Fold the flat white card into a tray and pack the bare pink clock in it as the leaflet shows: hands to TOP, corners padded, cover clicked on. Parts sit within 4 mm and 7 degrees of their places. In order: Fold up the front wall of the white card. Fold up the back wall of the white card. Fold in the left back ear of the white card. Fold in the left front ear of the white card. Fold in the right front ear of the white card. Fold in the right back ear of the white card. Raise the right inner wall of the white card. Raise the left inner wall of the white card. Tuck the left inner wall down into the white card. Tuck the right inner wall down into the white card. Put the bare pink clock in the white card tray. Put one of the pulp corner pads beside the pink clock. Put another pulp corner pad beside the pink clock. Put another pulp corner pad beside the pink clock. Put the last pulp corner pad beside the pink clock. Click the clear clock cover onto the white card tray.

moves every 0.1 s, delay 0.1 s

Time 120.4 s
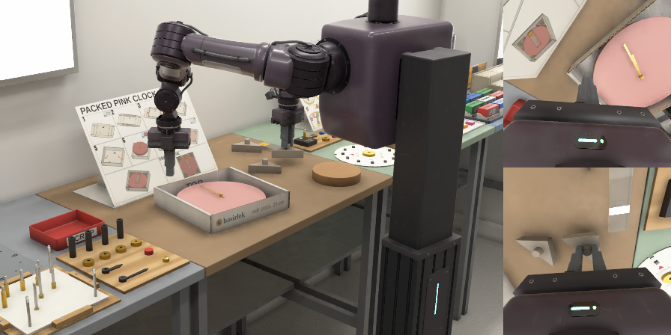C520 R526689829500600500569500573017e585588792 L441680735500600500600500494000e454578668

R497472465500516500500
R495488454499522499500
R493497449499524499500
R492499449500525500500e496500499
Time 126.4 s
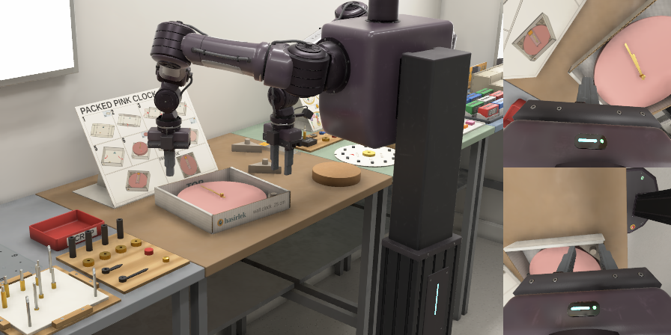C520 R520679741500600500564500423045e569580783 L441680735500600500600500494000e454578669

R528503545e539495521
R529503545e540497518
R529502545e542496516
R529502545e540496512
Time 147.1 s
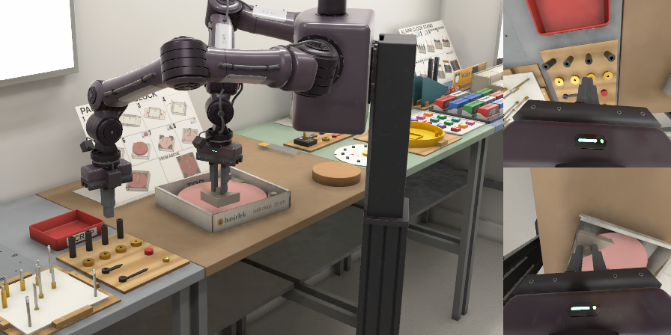C520 R476679701500600500411500546017e478573765 L412680660499600500580500559000e464578618

hold
hold
hold
hold
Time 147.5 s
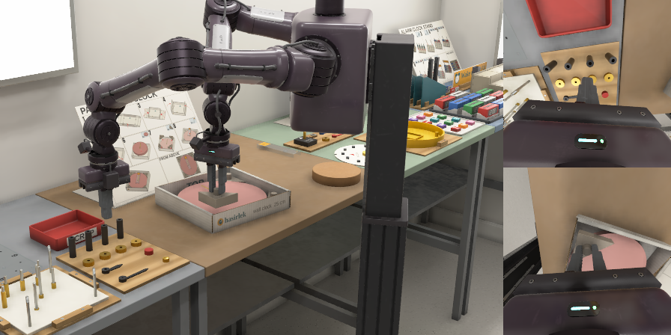C520 R475680701500600500411500546017e477574766 L411681660500600500580500559000e464578618

R500506501
R498512499
R499513494
R500511489
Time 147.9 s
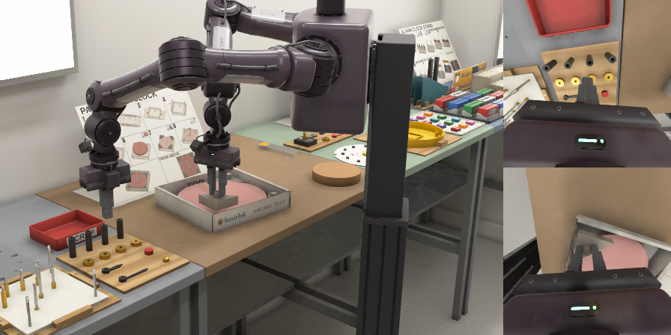C520 R475682701500600500411500546017e477575765 L411680660500600500580500559000e464578618

R501508490
R501506495
R502509498
R501513500
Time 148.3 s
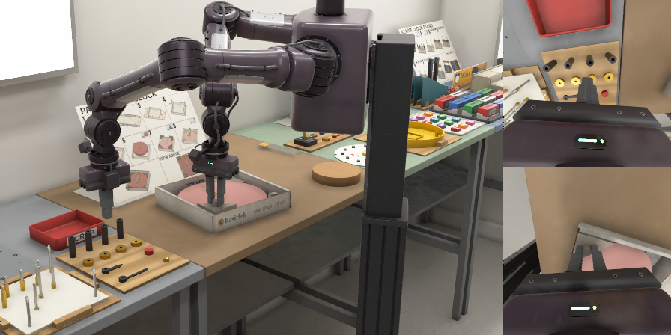C520 R474686697500600500411500546017e477578760 L411680660500600500580500559000e464578618

R501515501
R501514502
R501511502
R501507502500500500510
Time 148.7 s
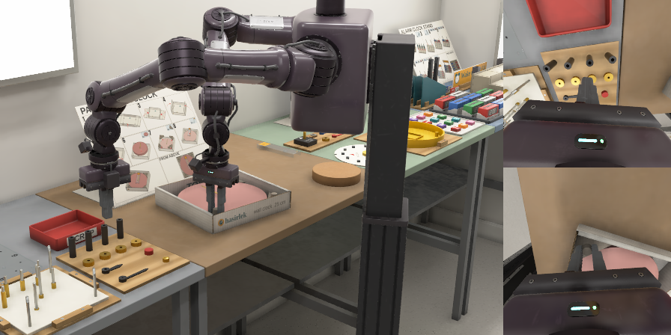C520 R474692697500600500411500546017e476582759 L411680660500600500580500559000e464578618

R502503502500500500508
hold
hold
hold
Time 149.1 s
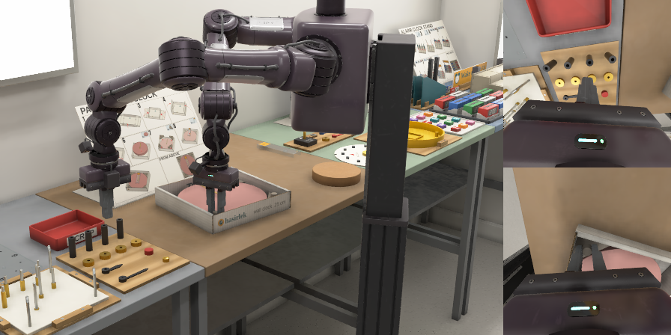C520 R474694697500600500411500546018e476583759 L411680660500600500580500559000e464578618

hold
hold
hold
hold
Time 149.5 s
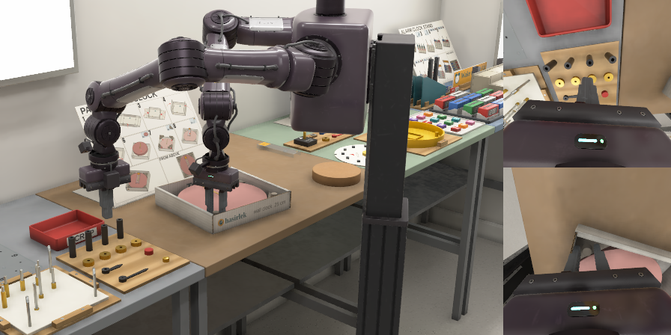C520 R475695697500600500411500546025e476584759 L411680660500600500580500559000e464578618

hold
R501485501
R501470503500501500515
R501463513500509500500
R502464525500519500500
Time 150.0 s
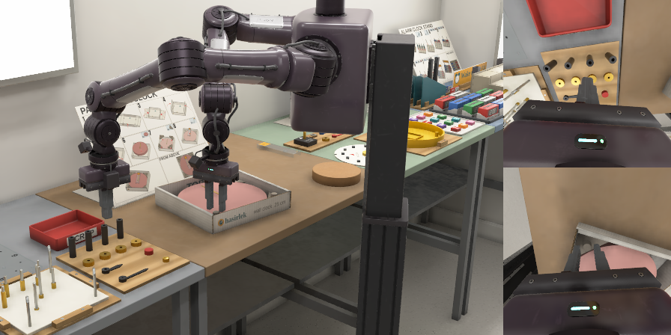C520 R474688697500600500411500546025e476580761 L411680660500600500580500559000e464578618

R502478540500530500500
R501493551500538500500
R501501554500541500500e511504551
R502502555500542500500e516504551
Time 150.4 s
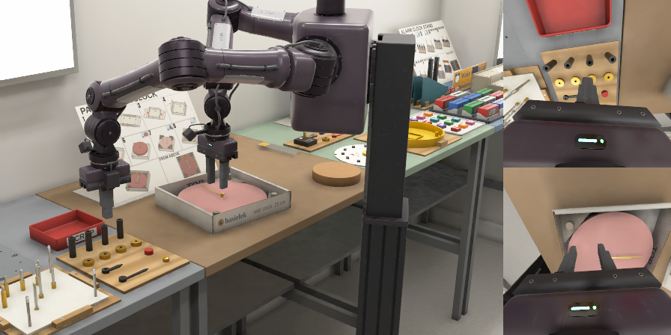C520 R475678713500600499438500579040e479576779 L411680660500600500580500559000e464578618

R502502554500542500500e520505550
R503502554500541499500
R502502554500541499500
R501502554501542500500
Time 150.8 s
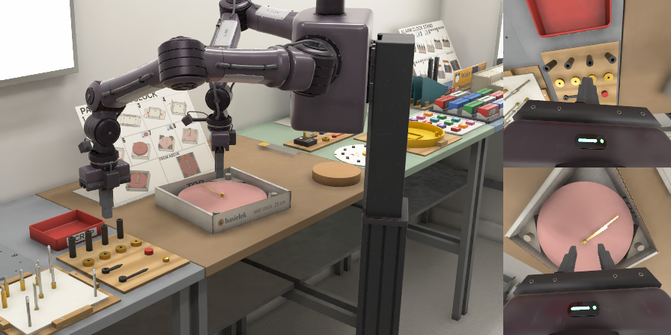C520 R475679737500600499498501600040e488578802 L411680660500600500580500559000e464578618

R502502555501542500500
R502502554500542500500e539503537
R502502554500541500500
R501502554500541499500
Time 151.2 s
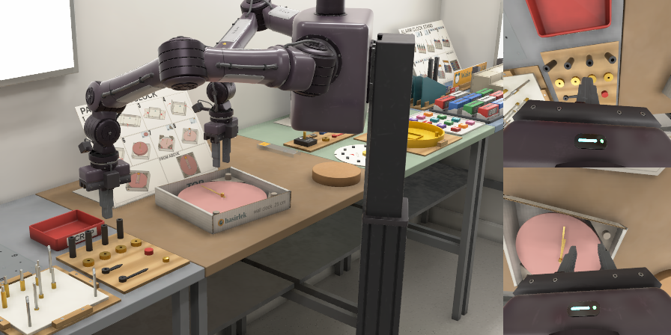C520 R475680761500600499558501581040e505580821 L411680660500600500580500559000e464578618

R501502554500542499500
R502502553501542500500
R502501554501541500500
R501501554501541500500e532503511
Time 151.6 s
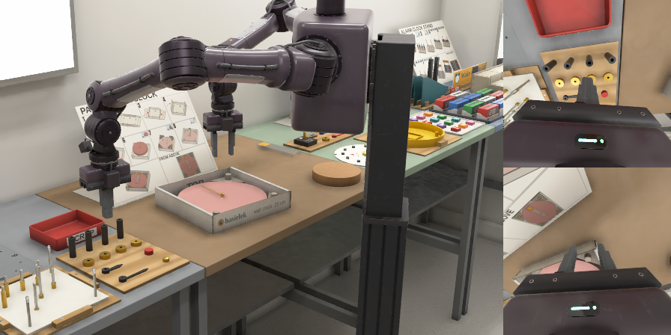C520 R476682785500600499595500530040e524583833 L411680661500600500580500559000e464578618

R501502553500542500500e527502507
R500502553500542500505
R495501552501541500500
R488500550501541500500
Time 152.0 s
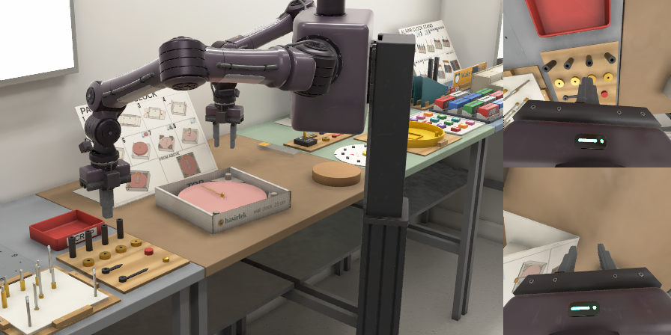C520 R476683805500600499597500474040e538585837 L411680661500600500580500559000e464578618

R479499546500539500500
R471499543500538499500
R466499541501537500500e465497491
R467499539501536500500
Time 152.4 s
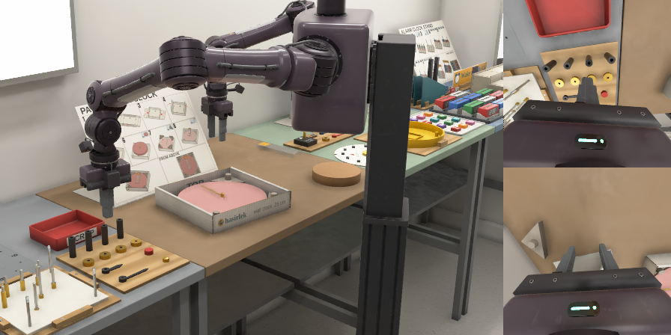C520 R467683830500600499558499419045e535586836 L411680661500600500580500559000e464578618

R468498539501536500500
R470498537501534500500
R474498530501528501500
R482499522501521501500
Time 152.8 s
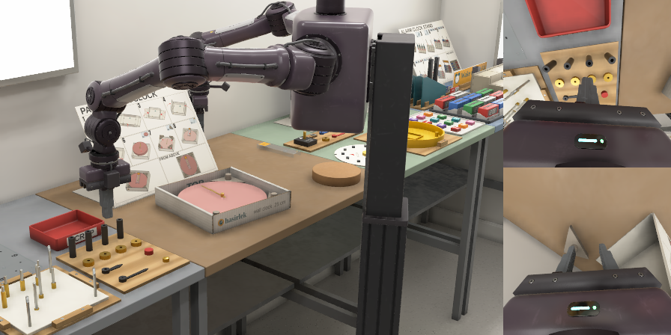C520 R452683848501600499507499400045e520586831 L411680661500600500580500559000e464578618

R491502511500511500500
R498505502500503500500
hold
R502500499
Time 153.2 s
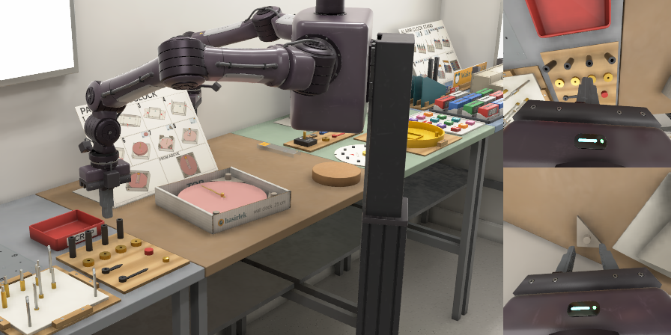C520 R447684854501600499487499401045e512589827 L411680661500600500580500559000e464578618

hold
hold
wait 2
R502499497
hold
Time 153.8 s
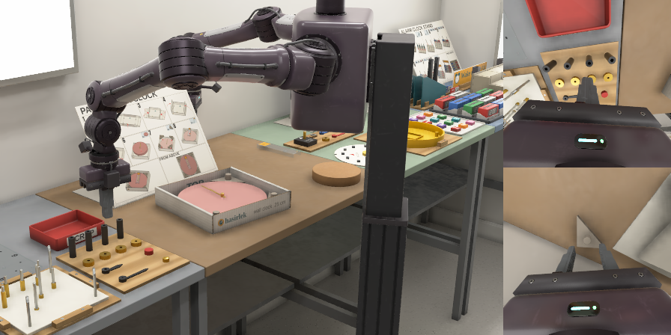C520 R447685854500600499488499401045e512589827 L411680661500600500580500559000e464578618

hold
R503510498
R505521497
R505523498
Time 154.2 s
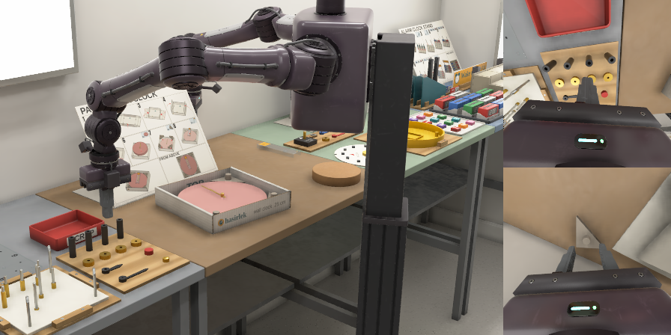C520 R447686853500600499488499401045e512590827 L411680661500600500580500559000e464578618

R502518499501500500460
R501510499500500500460
R501503498500500501460
hold
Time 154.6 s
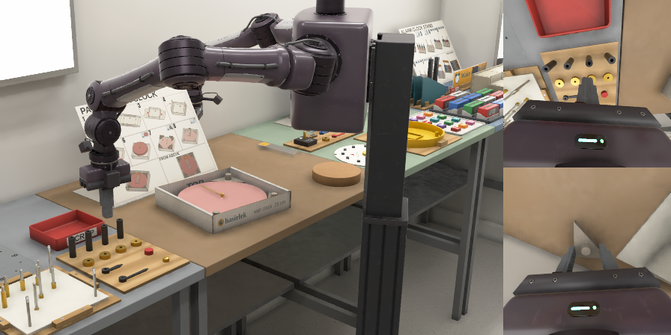C520 R448695853501600499488499401045e511594826 L411680661500600500580500559000e464578618

R502498499500500500467
hold
hold
hold
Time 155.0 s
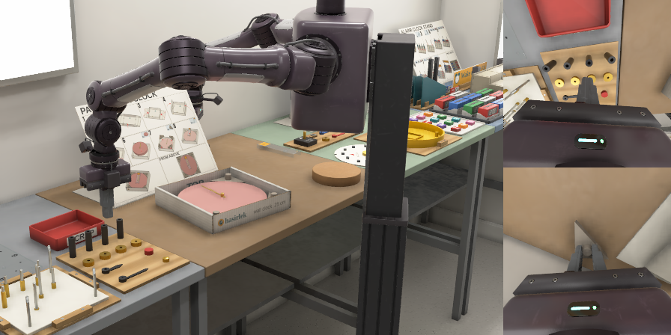C520 R448695853500600499488499401017e511595826 L411680661500600500580500559000e464578618

hold
hold
R502484499
R503468497
R510460490500498500500
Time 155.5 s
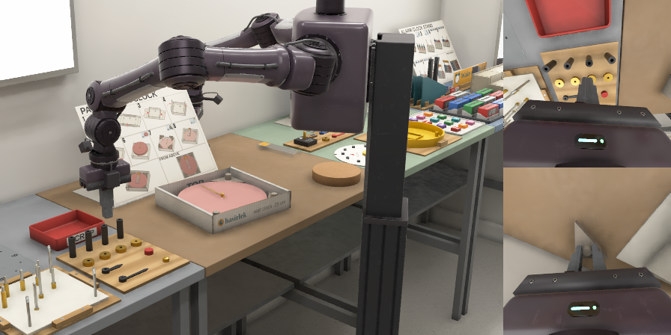C520 R448693853500600499488499401017e512593827 L411680661500600500580500559000e464578618

R520462481500496500500
R530475471500494500500
R537491463500491500500
R539499459500490499500
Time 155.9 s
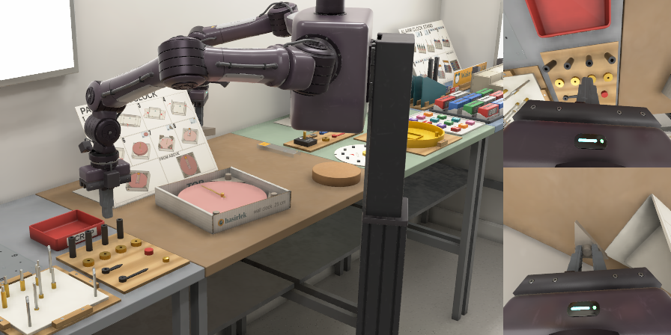C520 R455678846499600500493500400017e526586834 L411680661500600500580500559000e464578618

R538500458499491499500
R534500456499490500500
R528500453500489500500
R512500450500488499500
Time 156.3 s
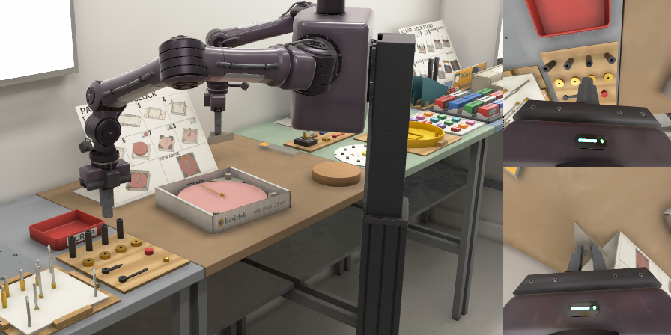C520 R471678828499600500508500400017e542587837 L411680661500600500580500559000e464578618

R495499447499488499500
R484499446499488499500
R482499447500487500500e457496489 Le499501504
R482498447500487500500e456494485 Le500504500
